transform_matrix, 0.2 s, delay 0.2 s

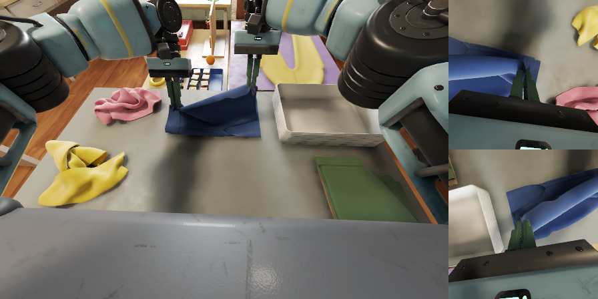R 609 -64 143, -33 0 -94, 0 100 0, 4. L 567 169 93, -49 -1 -87, -1 100 -1, 5. Base. Camera 203 2 426, 51 2 -86, 4 -100 0
right matrix: -0.945 -0.004 -0.328 0.609 -0.003 1.000 -0.002 -0.064 0.328 -0.001 -0.945 0.143; gripper: 0.004
left matrix: -0.871 -0.005 -0.492 0.567 -0.001 1.000 -0.010 0.169 0.492 -0.008 -0.870 0.093; gripper: 0.005
base: 0.000 0.000 0.000

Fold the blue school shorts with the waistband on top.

right matrix: -0.939 -0.004 -0.345 0.606 -0.003 1.000 -0.003 -0.065 0.345 -0.001 -0.939 0.136; gripper: 0.000
left matrix: -0.862 -0.005 -0.508 0.564 0.000 1.000 -0.010 0.170 0.508 -0.009 -0.862 0.088; gripper: 0.000
